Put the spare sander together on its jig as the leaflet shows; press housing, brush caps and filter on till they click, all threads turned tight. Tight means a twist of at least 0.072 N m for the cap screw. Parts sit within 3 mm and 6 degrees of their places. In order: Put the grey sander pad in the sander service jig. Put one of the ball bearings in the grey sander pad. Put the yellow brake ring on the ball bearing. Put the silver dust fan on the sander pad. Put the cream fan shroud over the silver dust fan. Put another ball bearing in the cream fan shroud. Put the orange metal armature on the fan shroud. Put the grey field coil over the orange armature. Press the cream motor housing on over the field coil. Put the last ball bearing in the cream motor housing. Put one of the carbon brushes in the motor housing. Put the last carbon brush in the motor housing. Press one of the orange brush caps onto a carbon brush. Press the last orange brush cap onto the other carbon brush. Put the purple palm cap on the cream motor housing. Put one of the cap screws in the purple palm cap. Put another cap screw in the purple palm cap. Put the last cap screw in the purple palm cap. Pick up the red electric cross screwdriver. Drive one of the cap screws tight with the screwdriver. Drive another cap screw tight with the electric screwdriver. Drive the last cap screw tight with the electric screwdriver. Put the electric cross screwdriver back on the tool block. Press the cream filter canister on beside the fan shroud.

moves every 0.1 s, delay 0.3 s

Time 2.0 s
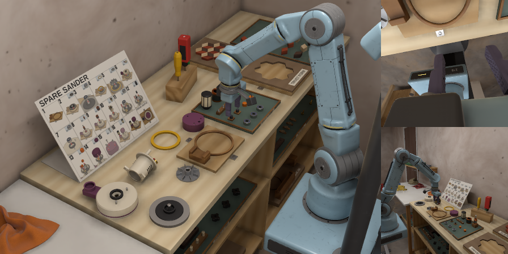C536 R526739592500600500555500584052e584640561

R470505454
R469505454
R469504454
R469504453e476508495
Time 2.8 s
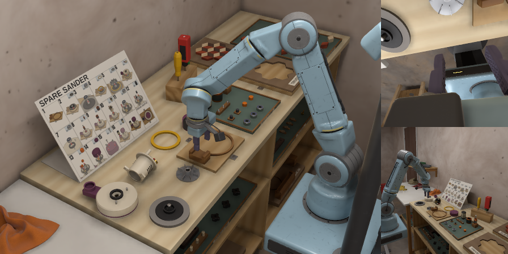C536 R499743552501600500555500584052e566645554

R470509455e469516486
R471516457e466519485
R474526462e465522486
R480537470e466524488
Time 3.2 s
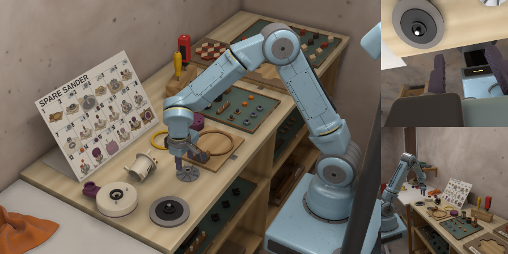C536 R486745532501600500555499584052e552650549

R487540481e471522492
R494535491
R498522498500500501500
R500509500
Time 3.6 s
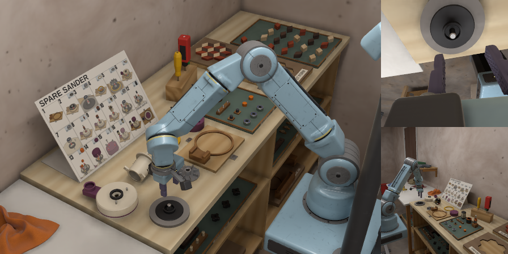C536 R477760519501600500555499584052e538661543

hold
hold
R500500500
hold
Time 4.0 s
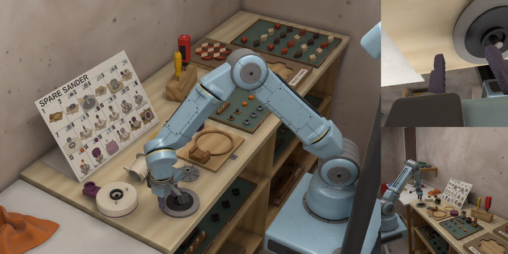C536 R477766518500600500555500584052e535663543

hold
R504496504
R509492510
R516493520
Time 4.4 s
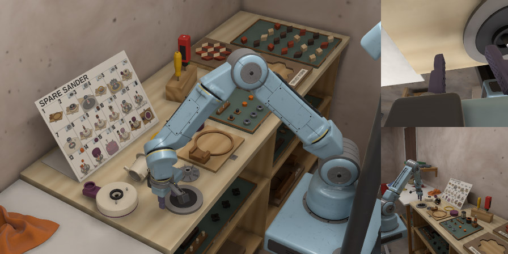C536 R476766518500600500555500584052e535663543

R523499528
R523504527
R517507519
R509506510
